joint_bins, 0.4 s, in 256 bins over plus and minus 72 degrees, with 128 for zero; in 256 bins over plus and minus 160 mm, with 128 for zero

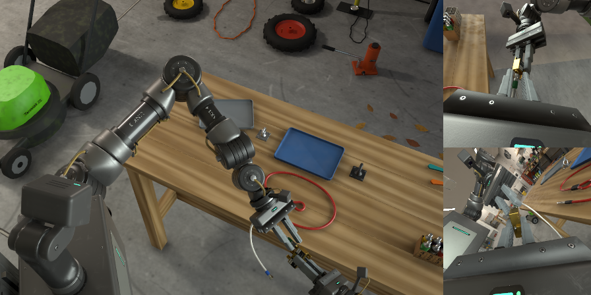R joints 73 16 -76 53 -58 69 -113, 562 5 969, -42 91 0, 70 32 -64, 16. L joints 108 36 -119 117 -14 -9 -81, 556 46 993, 37 -73 -57, -91 -42 -5, 20. Torso joints 674. Camera 249 -361 2046, 17 58 -80, 96 -29 -1

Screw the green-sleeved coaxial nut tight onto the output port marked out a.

128 128 128 128 128 128 128 0 102 130 145 91 139 199 183 45 128
